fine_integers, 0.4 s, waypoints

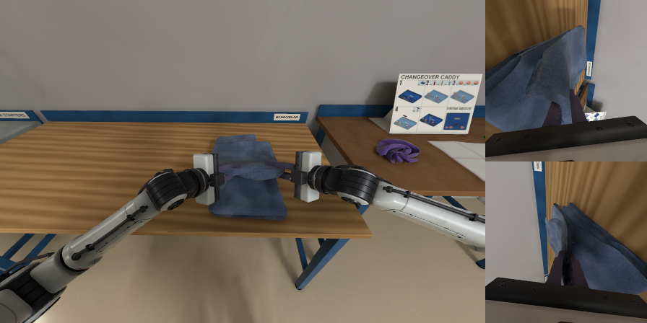R 566 -99 132, 72 52 -45, -53 -1 -85, 14. L 561 28 131, 75 -48 -45, 52 1 85, 17. Base. Head 0 40. Camera 156 0 505, 76 0 -64, 0 -100 0
56564,-9939,13217,-16758,12053,-3978,1441,56071,2764,13146,16478,12522,4376,1676,0,0,0,17,6997

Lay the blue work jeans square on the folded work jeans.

55744,-10080,12495,-16511,11623,-4449,770,55234,2699,12370,16270,12103,4843,962,16,-1,5,14,6996
